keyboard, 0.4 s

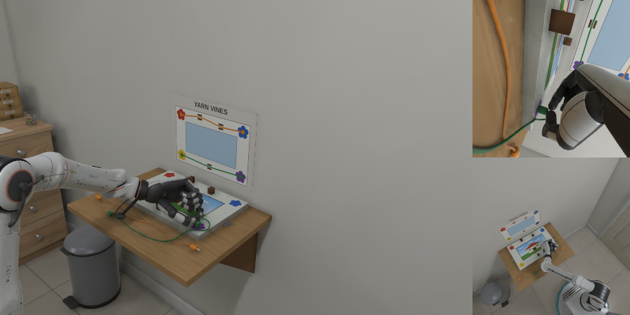R -91 640 975, 81 44 -40, 45 -1 89, 0, tips 23 53 154, 26 78 157, 9 62 101, -14 58 90, -30 57 81. Base. Camera 690, 2 39 92, 100 -4 0

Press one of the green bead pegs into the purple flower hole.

> a8 r20 w4 i1 j1 thumb -1 -6 1 index -1 8 2 middle 0 0 1
